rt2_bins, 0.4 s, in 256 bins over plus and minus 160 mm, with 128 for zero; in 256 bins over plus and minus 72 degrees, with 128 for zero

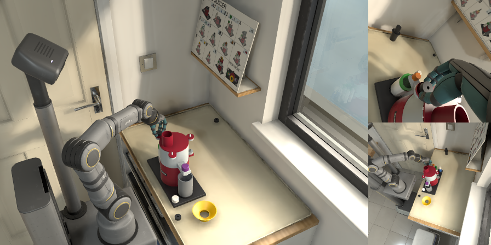R 332 238 235, -1 0 -100, 86 52 -1, 19, tips 11 24 104, 18 55 105, 3 56 105. Base. Camera -70 -818 1177, 35 70 -62, 90 -45 0

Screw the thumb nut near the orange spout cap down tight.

0 129 128 127 127 128 50 241 129 128 128 128 128 128 128 128 128 128 128 128
